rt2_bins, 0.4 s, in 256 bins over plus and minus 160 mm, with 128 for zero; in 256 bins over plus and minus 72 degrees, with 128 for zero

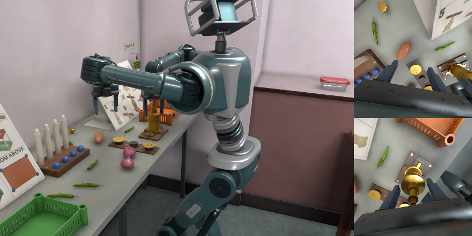R 350 -32 115, 0 0 -100, -60 -80 0, 70. L 493 136 145, 0 -1 -100, -55 -84 1, 76. Base. Camera -433 1170 642, 45 -82 -36, -87 -49 3

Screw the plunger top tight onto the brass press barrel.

0 128 128 128 128 128 215 94 128 128 128 128 128 128 78 128 128 128
